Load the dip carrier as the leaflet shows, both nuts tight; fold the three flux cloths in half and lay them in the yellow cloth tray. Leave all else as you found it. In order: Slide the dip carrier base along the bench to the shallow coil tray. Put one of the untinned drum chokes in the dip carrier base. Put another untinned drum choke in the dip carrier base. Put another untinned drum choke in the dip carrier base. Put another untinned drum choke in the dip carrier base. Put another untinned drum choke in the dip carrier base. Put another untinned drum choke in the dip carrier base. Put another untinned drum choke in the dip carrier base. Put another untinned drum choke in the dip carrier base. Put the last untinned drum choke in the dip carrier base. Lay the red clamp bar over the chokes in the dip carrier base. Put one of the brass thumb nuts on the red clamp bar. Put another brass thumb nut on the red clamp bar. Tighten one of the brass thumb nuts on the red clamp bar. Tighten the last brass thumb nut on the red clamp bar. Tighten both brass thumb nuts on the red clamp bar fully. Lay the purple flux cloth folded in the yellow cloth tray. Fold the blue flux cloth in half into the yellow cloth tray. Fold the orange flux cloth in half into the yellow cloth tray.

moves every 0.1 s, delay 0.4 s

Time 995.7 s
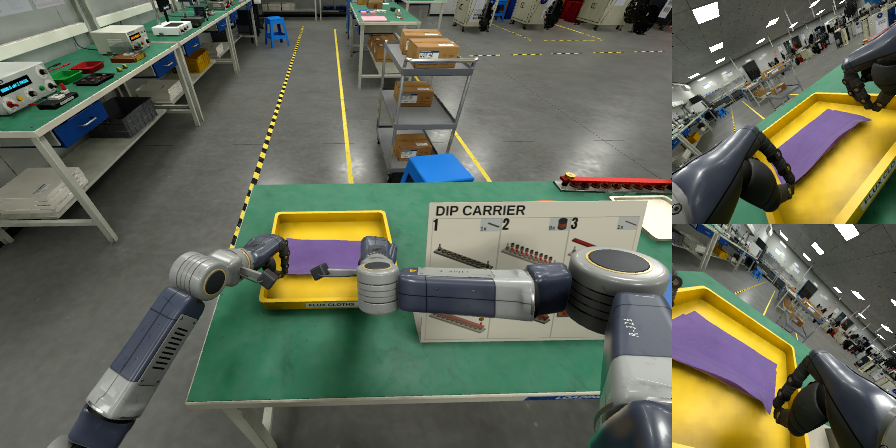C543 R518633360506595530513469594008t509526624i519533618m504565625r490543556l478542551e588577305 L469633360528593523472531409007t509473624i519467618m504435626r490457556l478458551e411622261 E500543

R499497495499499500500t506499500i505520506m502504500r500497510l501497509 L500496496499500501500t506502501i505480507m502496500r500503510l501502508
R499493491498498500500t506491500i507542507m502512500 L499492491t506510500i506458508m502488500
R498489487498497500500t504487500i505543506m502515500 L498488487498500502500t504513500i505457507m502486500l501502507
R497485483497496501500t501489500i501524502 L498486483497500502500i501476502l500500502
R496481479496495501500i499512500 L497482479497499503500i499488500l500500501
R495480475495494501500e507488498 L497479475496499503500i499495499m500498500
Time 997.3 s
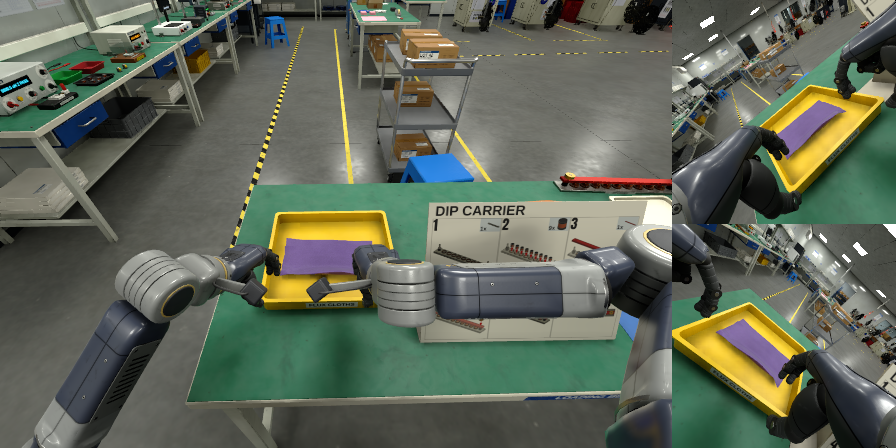C543 R512616333499599514490486599052t515513624i524580625m506581625r490540566l479539560e594566303 L464616333516598511477514404052t514487624i524419625m506420626r490460566l479461560e406619261 E500543

R494490473495493500500 L497490473496496504500e485480518
R495492478496494500500 L497492477496497504500e485478518
R496495483497496500500 L497495483497497503500e488482514
R498496488498497500500 L499496488e492488510
R499498493 L500498493e496492505
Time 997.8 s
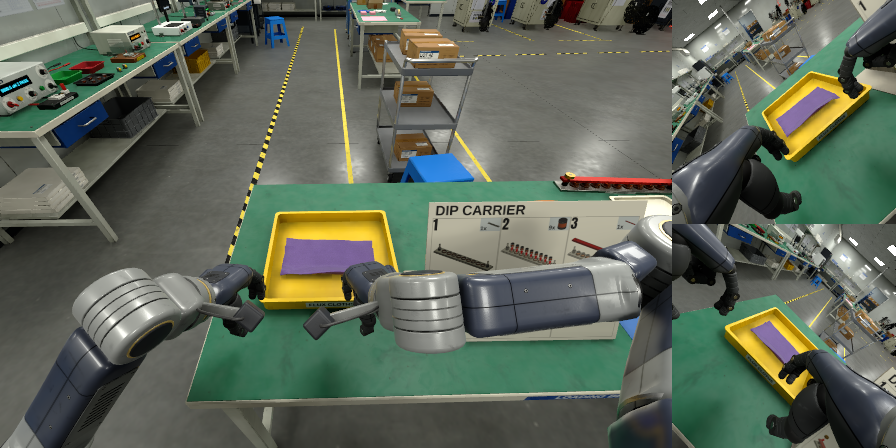C543 R508610316497600504474496597052t515513624i524580625m506581625r490540566l479539560e593563304 L461610316508600504487505401052t514487624i524419625m506420626r490460566l479461560e402615266 E500543

L500499497499500500500e499497503
Le501500501
hold
hold
hold
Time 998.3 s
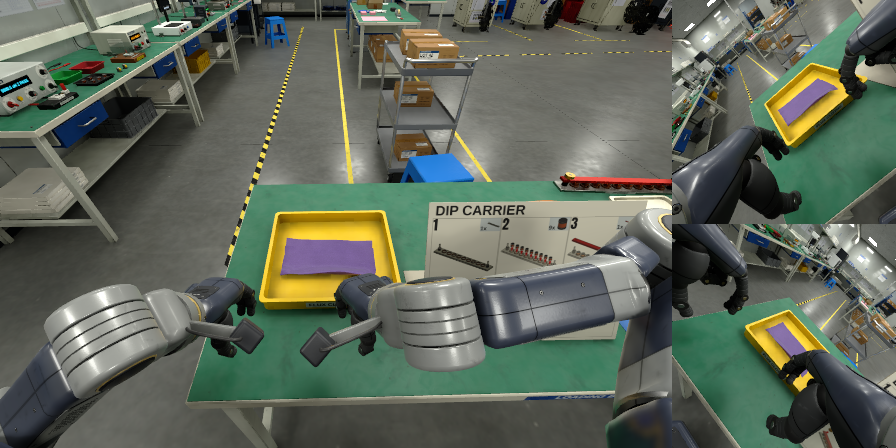C543 R506607308497600499467500595052t515513624i524580625m506581625r490540566l479539560e592562305 L459607307503600500491501400052t514487624i524419625m506420626r490460566l479461560e397607272 E500543

B500499500
B500495500
B500489500
B501483500
B501478500
B501472500
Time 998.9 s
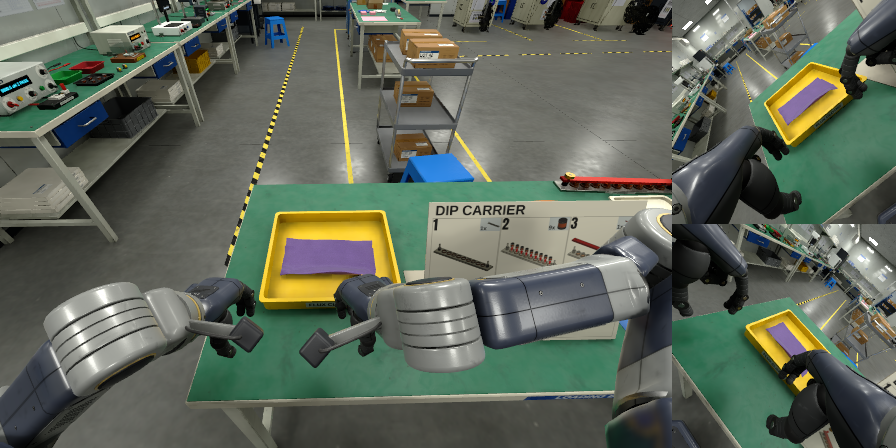C543 R506607308497600499467500595052t515513624i524580625m506581625r490540566l479539560e592562305 L459607307503600500491500400052t514487624i524419625m506420626r490460566l479461560e397607272 E500543

B501467500
R501499499 B501462501
B501458501
B501453500
B501449500
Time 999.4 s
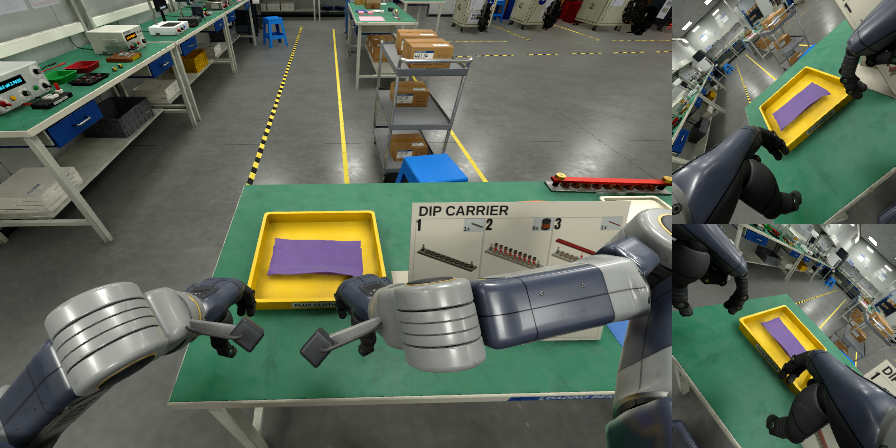C543 R506607308497600499468500595052t515513624i524580625m506581625r490540566l479539560e592562305 L460607307504600500491500400052t514487624i524419625m506420626r490460566l479461560e398607272 E500543

B502445500
B502441500
B502438500
B502435501
B502433501
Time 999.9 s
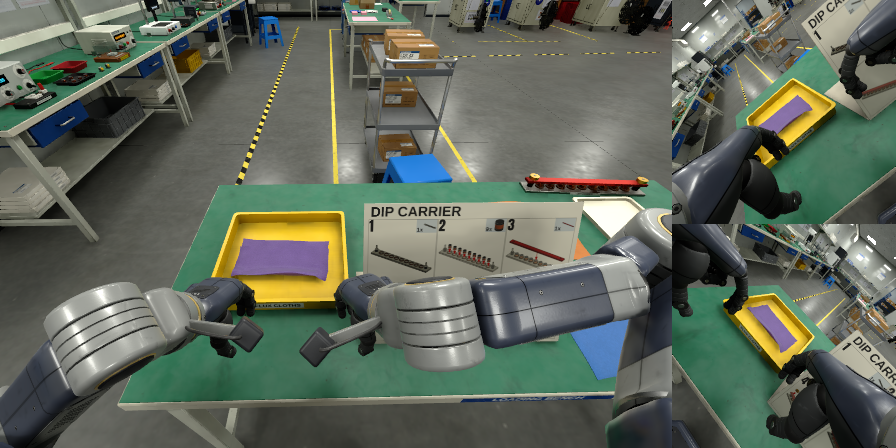C543 R506607308497600499468500595052t515513624i524580625m506581625r490540566l479539560e592562305 L459607307504600500491500400052t514487624i524419625m506420626r490460566l479461560e398607272 E500543

B502431501
B502430500
B502428500
B502427501
B502427501
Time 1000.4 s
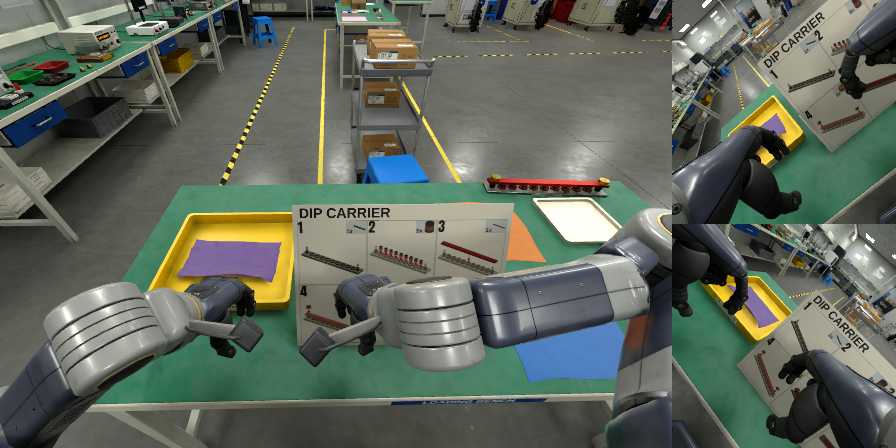C543 R506607308497600499468500595052t515513624i524580625m506581625r490540566l479539560e592562305 L459607307504600500491500400052t514487624i524419625m506420626r490460566l479461560e397607272 E500543

B502428500
B502428500
B502429501
B502431501
B502433500
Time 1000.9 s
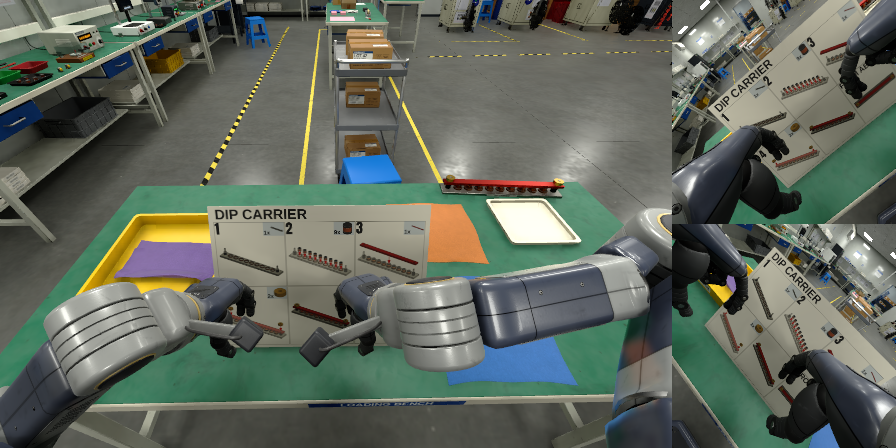C543 R506607308497600499468500595052t515513624i524580625m506581625r490540566l479539560e591562305 L459607307503600500491500400052t514487624i524419625m506420626r490460566l479461560e397607272 E500543

B502435500
B502438500
B502442501
B501445501
B501448500
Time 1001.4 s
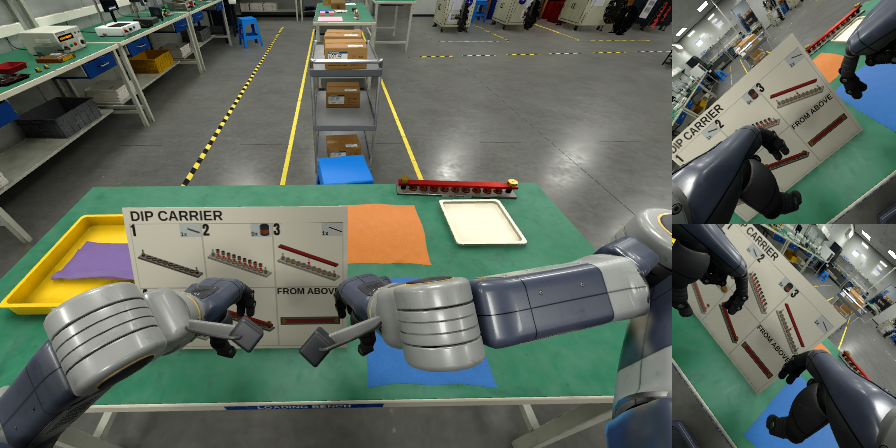C543 R506607308497600499468500595052t515513624i524580625m506581625r490540566l479539560e591562305 L459607307503600500491500400052t514487624i524419625m506420626r490460566l479461560e397607272 E500543

B501453500
B501458500
B501462500
B501467500
B501472501
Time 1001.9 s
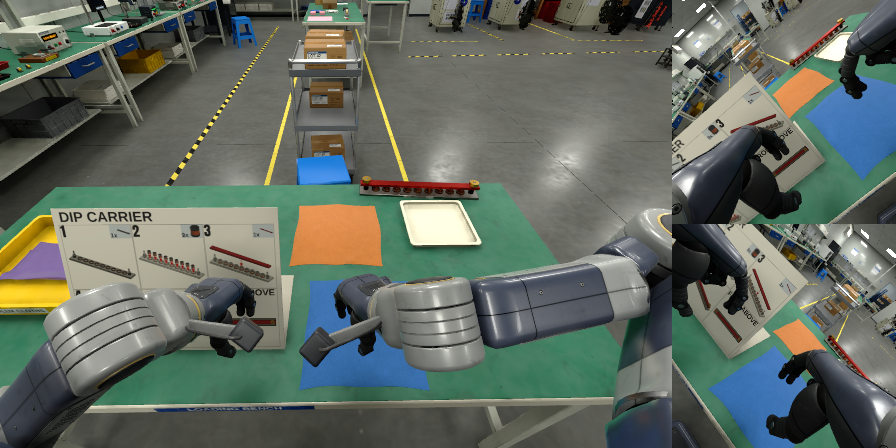C543 R506607308497600499468500595052t515513624i524580625m506581625r490540566l479539560e591562305 L459607307503600500491500400052t514487624i524419625m506420626r490460566l479461560e397607272 E500543

B501477501
B501483500
B500489500
B500495500
hold
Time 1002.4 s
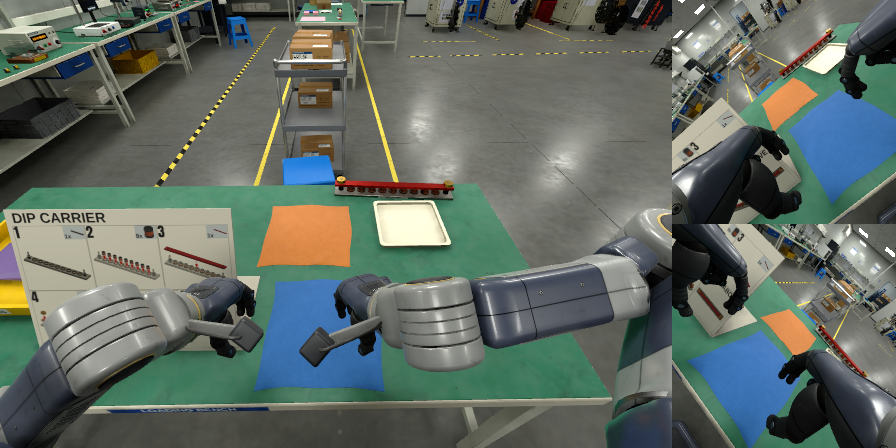C543 R506607308497600499467500595052t515513624i524580625m506581625r490540566l479539560e591562305 L459607307503600500491500400052t514487624i524419625m506420626r490460566l479461560e396607272 E500543

hold
hold
hold
hold
R501502501 L502502501e497498498
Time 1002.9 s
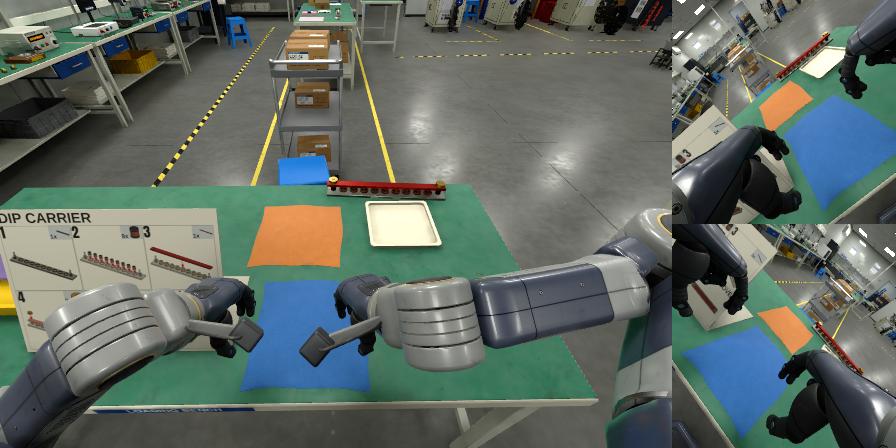C543 R506607308497600499467500595052t515513624i524580625m506581625r490540566l479539560e591562305 L459607307503600500491500400052t514487624i524419625m506420626r490460566l479461560e397607272 E500543

R502506503 L502506503e494496496
R503509505 L502509506e491494495
R503512507 L504512508e489492494
R504516510 L505515510e490492494
R505519511 L505518512e495498493
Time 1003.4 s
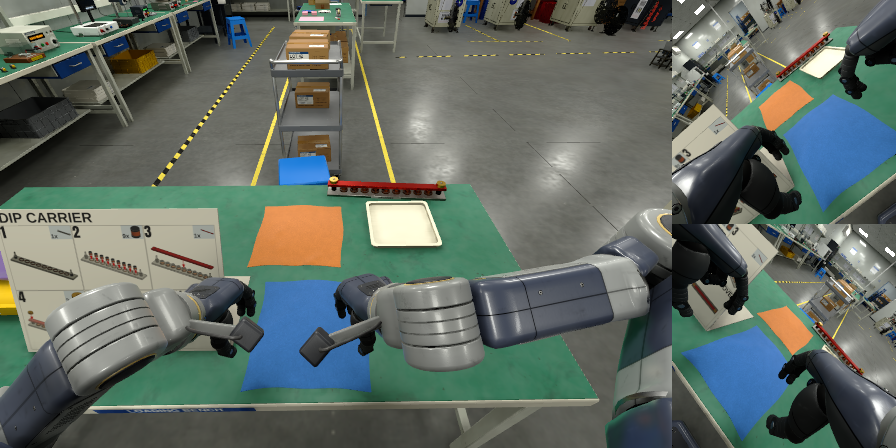C543 R506608308497600499467500595052t515513624i524580625m506581625r490540566l479539560e592562305 L459608308503600500491500400052t514487624i524419625m506420626r490460566l479461560e396607272 E500543

R506519512 L506519513e500504494
R505519512 L507519513
R505520512501501501500 L506519513
R504520512 L505520513
R502520511 L503521512e506511490
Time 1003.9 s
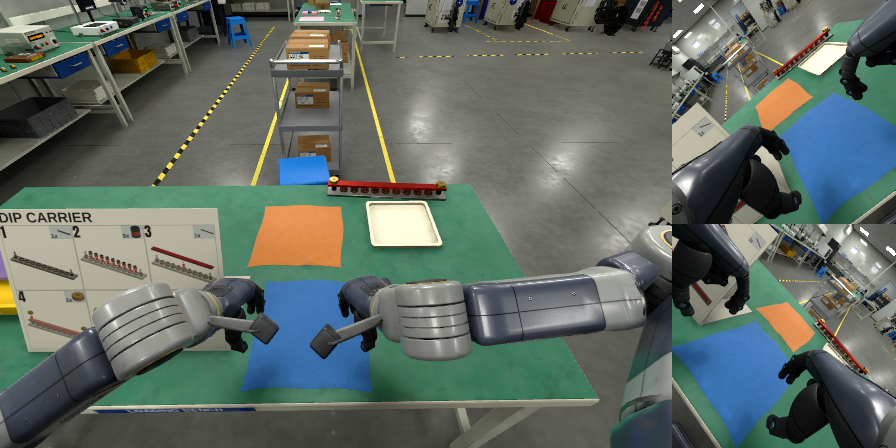C543 R508615313497600499468500595052t515513624i524580625m506581625r490540566l479539560e596566302 L461615313503600499491500400052t514487624i524419625m506420626r490460566l479461560e392604269 E500543

R501521510 L500521510e505511487
R500522509 L499521510
R499522509500500500500e499509499 L499522510
R499522507e497508500 L500522508
R500521506 L500522506
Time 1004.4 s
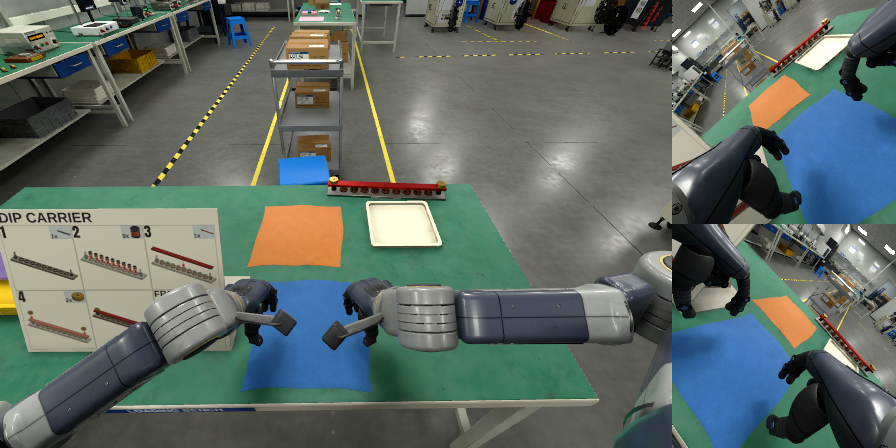C543 R510627320497600499468500595052t515513624i524580625m506581625r490540566l479539560e599572298 L464627321503600499491500400052t514487624i524419625m506420626r490460566l479461560e394608265 E500543

R500519503 L500519504
R500516500 L500516501
R500512499 L500512499
R500508499 L500509499
R500504499
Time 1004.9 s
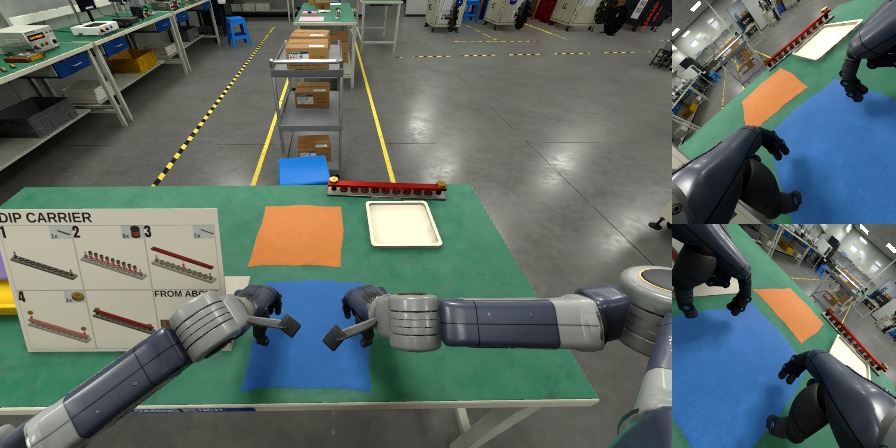C543 R510639325497600499468500595052t515513624i524580625m506581625r490540566l479539560e599578297 L464639326503600499491500400052t514487624i524419625m506420626r490460566l479461560e395611260 E500543

L500501499
R500500499
hold
hold
R500500499 L500500499
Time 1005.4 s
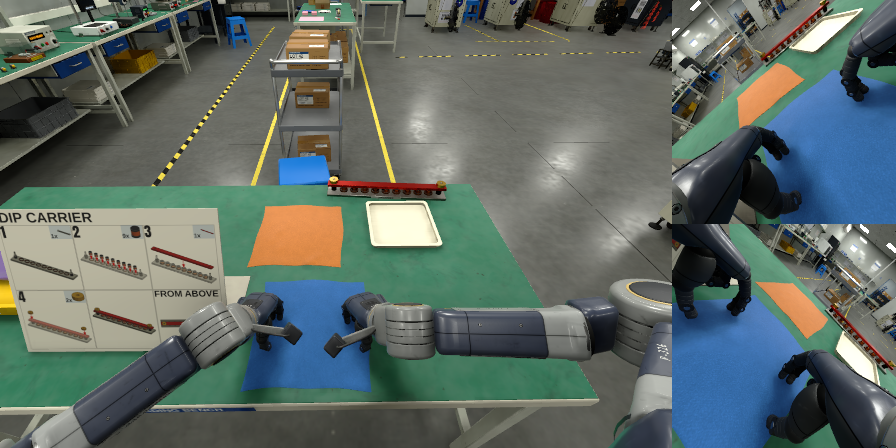C543 R510645326497600499468500595052t515513624i524580625m506581625r490540566l479539560e598582295 L464646326503600500491500400052t514487624i524419625m506420626r490460566l479461560e396613257 E500543

R500501499 L500501499
L500502499
R501501500
L501501499
R500501499 L501501499
L500502499
R500501499
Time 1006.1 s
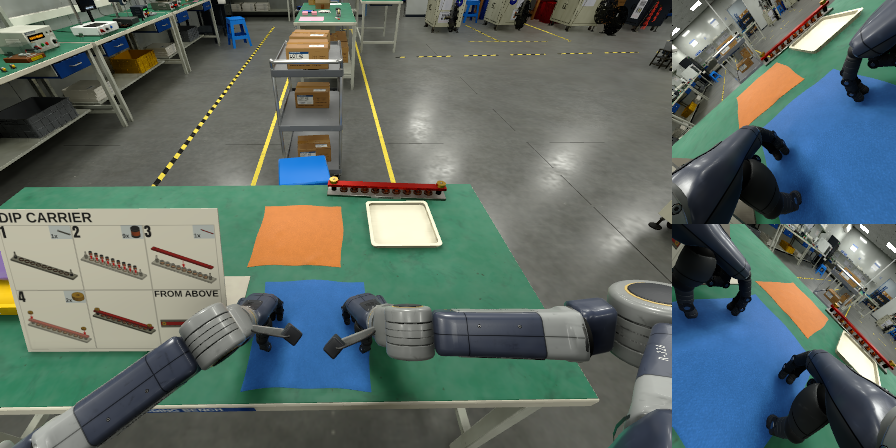C543 R510646326497600499468500595052t515513624i524580625m506581625r490540566l479539560e598582295 L464646326503600500491500400052t514487624i524419625m506420626r490460566l479461560e396613256 E500543

hold
hold
Rt500506500i500495500m500496500 Lt501494500i500505500m500505500
R500501499 L500502499
R500502499i500495500 Li500505500
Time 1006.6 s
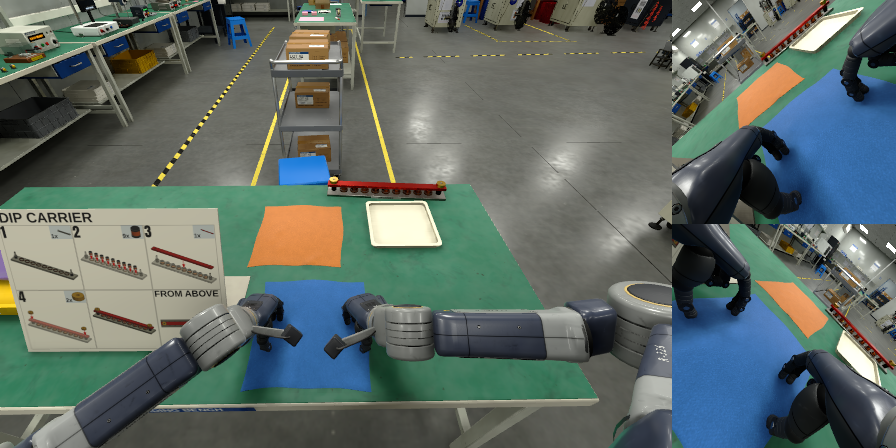C543 R510647326497600499468500595052t515513624i524580625m506581625r490540566l479539560e598583295 L464647327503600500491501400052t514487624i524419625m506420625r490460566l479461560e396613256 E500543

Rt500505500i500495500m500495500 L501503498t500496500i500504500m499500500
Ri500495500 Lt500496500i500504500
R500502499i500495500 Li500504500
Rt501505500i500495500m500495500 Lt501496500i500504500m501500500
Ri500495500 Lt501495500i500504500
Rt501506500i500495500m500499500 L500502499i500504500
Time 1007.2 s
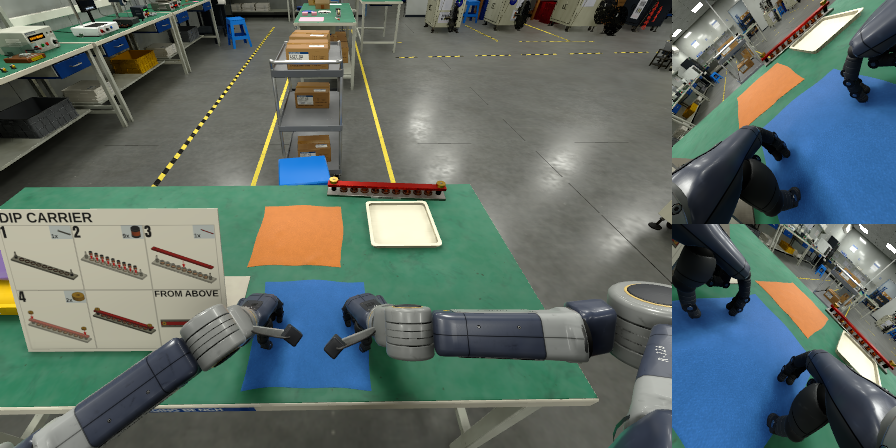C543 R510647326497600499468500595046t514515624i524574625m506579625r490540566l479539560e598583295 L464647327503600501491501400045t515483624i524425625m506421625r490460566l479461560e396613256 E500543

Rt501501500i500495500 Li500504500
Ri500495500 Lt500494499i500504500
R500502499i500495500 Li500504500
Ri500494500 L500502500t500499499i500504500
Ri500494500 Lt501501500i500504500m500500501
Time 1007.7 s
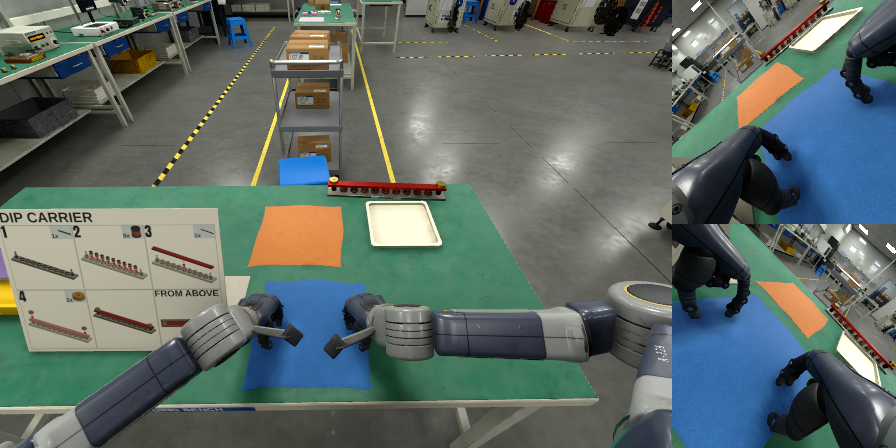C543 R510646326497600499468499595041t514516625i524566625m506578625r490540566l479539560e598583296 L464647327503600500491500400040t515481625i524432625m506419625r490460566l479461560e396613257 E500543

Ri500494500 Li500505500
Ri499493499 Li500505500
Rt500503500i499496499 L500503498t500501500i500506500
Rt501518497i498491496m500493498r500500499l500501499 Li500507499m500498500
Rt503532492i496485493m500486496r500500497l501500497 Lt501492499i499505498m500504499
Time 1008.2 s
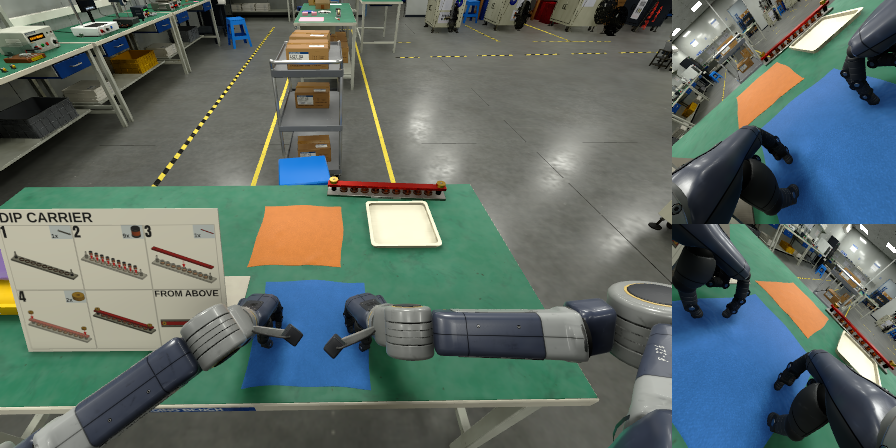C543 R510646326497600499468500595037t515516625i524559626m506578625r490540566l479539560e598583296 L464647327503600500491500400036t515479624i524437625m507420625r490460566l479461560e396613257 E500543

Rt504541486i496483492m499481494 L501503498t502477495i498512495m499511497r500500498l500500498
Rt503530488i497486495m499485496r500500497l501501497 Lt503465488i496518492m499518495r500500497l501500497
Rt503520491i497486495m500491498r500500497l501500497 Lt503467486i496519492m499517495
R500500499t504518492i496484493m500494499l500500498 Lt502479491i497514495m500512497r500500497l501499497
R500501499t505518492i495483492m500494499r500500497l500500498 L500501499i498515495m500507499r500500497
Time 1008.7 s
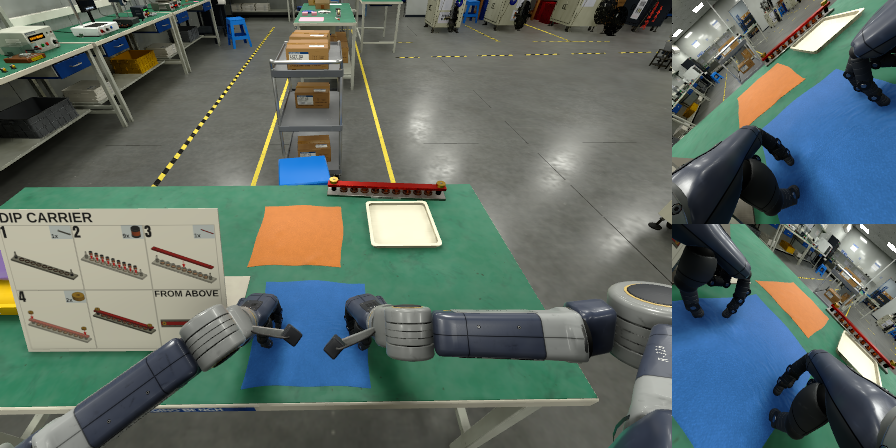C543 R510647326497600499468500595015t515529623i522548623m506570623r490540565l479539558e598583295 L464646327504600501491501400034t515479624i524440626m507420625r490460566l479461560e396613256 E500543

R500502499t506519491m500493498l500500498 L499502499t504486494i498517494m500505500l500500498
Rt506519491m500492498r500501497l500501498 L498503500t505483492i498519492m500505499r500500497l500500498
Rt507518491m499492497l500501498 Lt506481491i498520492m500506499l500500498
R500500499t503490506i502505502m500504504r500500507l500499507 L500500499500500500500t506481491i495518492m500507498r500499497l500499498
Rt503492506m500501503 Lt506482491m500508497l500499498
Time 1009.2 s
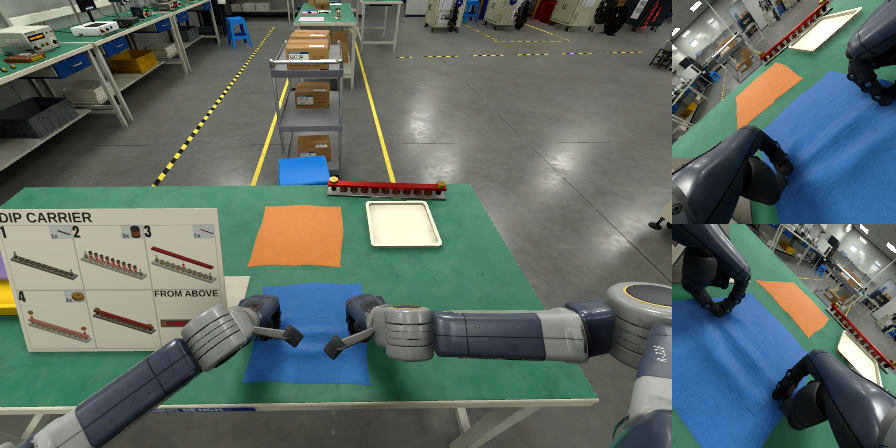C543 R510647326497600499468500595000t512546618i522544623m506556620r490540560l479539554e598583295 L464647326504600500491500400000t513453618i520449624m506442620r490460561l479460556e396613256 E500543

Rt503494505m501501503r500500507 Lt506481490i495515492m500509496
Rt503498503m501499502 Lt506480489m499510496r499499499l500499499
Rt503499503m501498502 Lm499510496l500499499
Rt503500502m500498501 Lt506480489r500499499
Rt503502501m500497501 Lr500499499
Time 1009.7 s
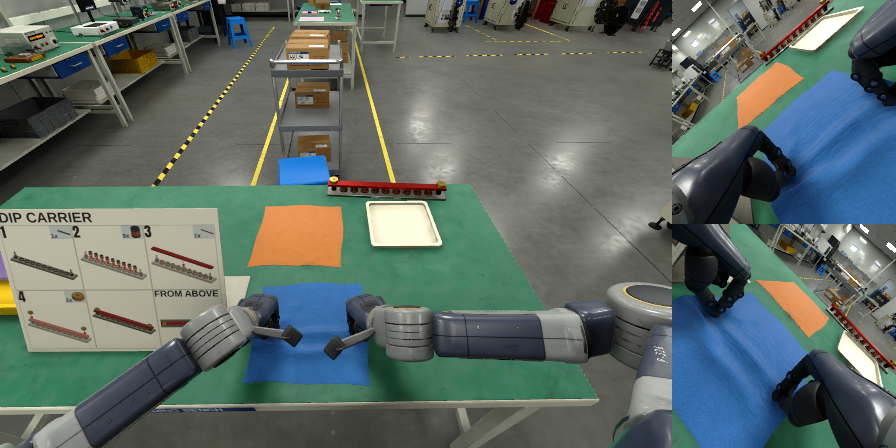C543 R510647326497600499468500595000t512544621i523544624m506555623r490540564l478538558e598583295 L464647327504600500491500400000t513450618i522456623m506443622r490459558l479459552e396613256 E500543

Rt503503500m500496500 Lt502508506i501497501m501499503r500501510l501503508
Rm500495500 Lr500502510
Rt503511495i498496498m499495497r500500499l501501499 Lt502506505m501500503
Rt505527488i495488494m498487493r500500497l501500497 Lt502502502m501502501
Rt507539479i493482491m498481489 Lt502500502m500503501
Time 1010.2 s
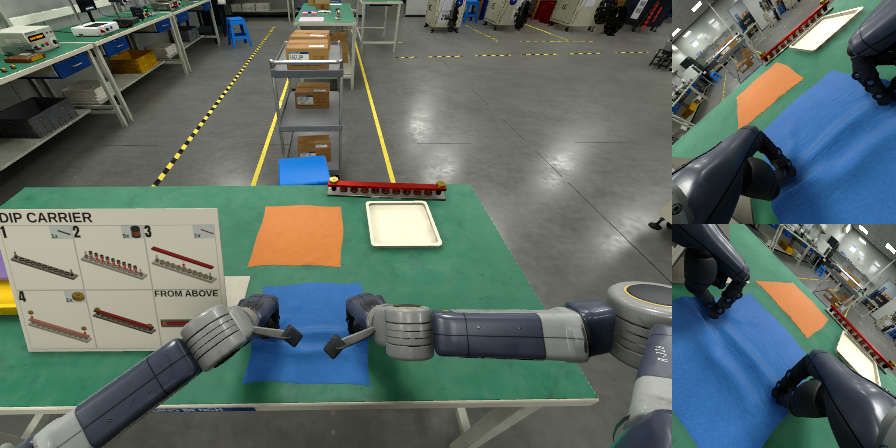C543 R510647326497600500468499595000t512545624i524547625m506553625r490540566l478539560e598583295 L464647327504600500491500400000t513450618i522456623m505444622r490458556l478458551e396613256 E500543

Rt507536480r500500497l501500497 Lm500504500
Rt505526484i493487493m501489493r500500497l501500497 Lt502500501i500501500m500504500
Rt505523486i493485492m500494496r500500497 Lm500505500
R501501501r500500497l500500498 Li500501500m500506500
Rr500500497l500500498 Li499500500m500506499
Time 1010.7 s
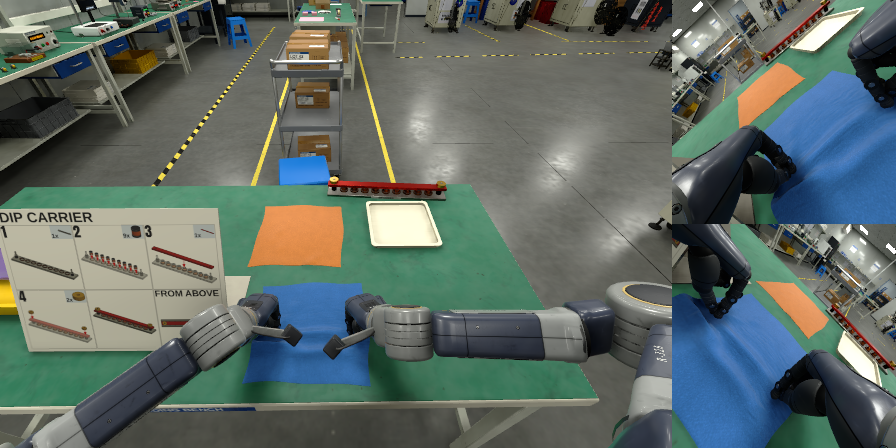C543 R510647326497600499468500595000t514556621i525544623m503546622r490540564l479539558e598583295 L464647327504600501491501400000t513453624i524452625m506445625r490460566l479461559e396613256 E500543

Rt505524485m499493496l500501498 Lm500507499
Rr500501498l500501498 Lt503487495i497507497m499508495r500500499
Rr500501498 Lt505473488i495514494m499514492r500500497l500500498
Rm499493496l500501499 Lt507461478i493519490m498520487l501500497
Rr499501499l500501499 Lt506463479r500500497
